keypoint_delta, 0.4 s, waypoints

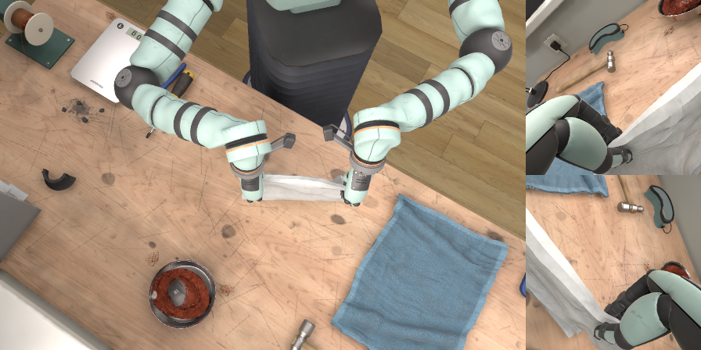R -18 886 252, 1 90 43, -2 43 -90, 1, tips 12 28 105, 17 41 105, 3 41 105. L 174 884 229, -1 98 19, 7 -19 98, 0, tips 13 -29 105, 18 -41 105, 3 -40 105. Camera 1040, 0 96 29, 100 0 0

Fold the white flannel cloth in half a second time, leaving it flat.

R499502521498526431498514437t503522491i499487494m502493497 L501510504498507468498501468t502480492i497513494m501506496
